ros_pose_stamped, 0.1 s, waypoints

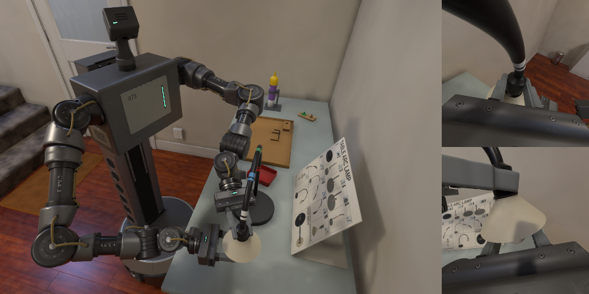R 683 -181 184, 89 46 1, 46 -89 0, 54. L 681 -186 266, 71 -63 -31, -67 -74 -3, 32. Base. Camera 857 -533 863, -46 64 -62, 81 59 0
right_pose: {position: {x: 0.6831, y: -0.1811, z: 0.1845}, orientation: {x: -0.683, y: -0.167, z: -0.690, w: 0.170}}
right_gripper: {position: 0.0537}
left_pose: {position: {x: 0.6812, y: -0.1857, z: 0.2656}, orientation: {x: 0.752, y: -0.302, z: 0.550, w: 0.200}}
left_gripper: {position: 0.0321}
base: {forward: 0.0000, left: 0.0000, turn_left: 0.000}

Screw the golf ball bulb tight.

right_pose: {position: {x: 0.6820, y: -0.1815, z: 0.1819}, orientation: {x: -0.704, y: -0.056, z: -0.706, w: 0.060}}
right_gripper: {position: 0.0496}
left_pose: {position: {x: 0.6817, y: -0.1863, z: 0.2656}, orientation: {x: 0.755, y: -0.302, z: 0.548, w: 0.194}}
left_gripper: {position: 0.0003}
base: {forward: -0.0001, left: 0.0000, turn_left: 0.000}
